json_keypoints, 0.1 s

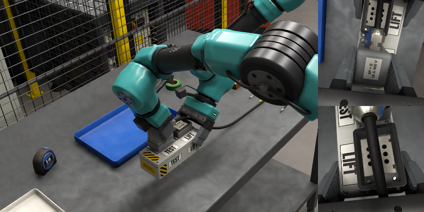R 705 -33 108, 26 69 -68, 94 -33 2, 75. L 743 44 178, -9 -41 -91, -94 34 -6, 41. Camera 304 823 841, 41 -73 -55, -90 -43 -9
{"right": {"points": [673.5, -115.4, 189.4, 660.2, -16.9, 107.2, 749.6, -48.6, 109.4]}, "left": {"points": [753.7, 92.4, 287.2, 714.4, 53.9, 176.4, 771.3, 33.4, 179.9]}}

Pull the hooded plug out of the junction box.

{"right": {"points": [674.6, -115.4, 186.7, 664.8, -18.8, 104.5, 744.5, -47.2, 105.1]}, "left": {"points": [770.0, 89.1, 292.7, 723.7, 52.0, 185.4, 771.5, 34.8, 182.7]}}
